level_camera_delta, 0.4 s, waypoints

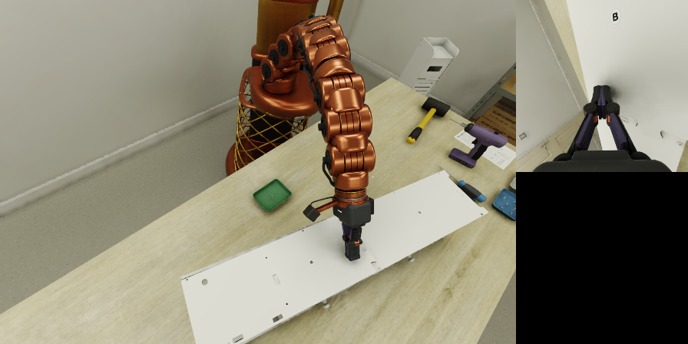R 248 547 178, 18 76 -62, -20 65 73, 0. Camera 1475, 5 81 58, 100 -6 0

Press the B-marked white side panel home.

R490499513501500500501
